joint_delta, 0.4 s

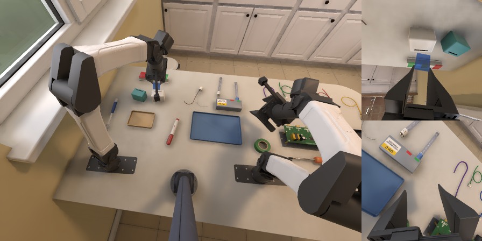R joints -16 -33 143 42 78 119, 324 -299 103, 49 7 -87, 66 -68 32, 75. L joints 28 12 97 46 111 23, 428 159 105, 52 14 -84, -3 99 14, 34. Camera -92 5 630, 52 4 -85, 7 -100 0

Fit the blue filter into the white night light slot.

L505511514481501504497
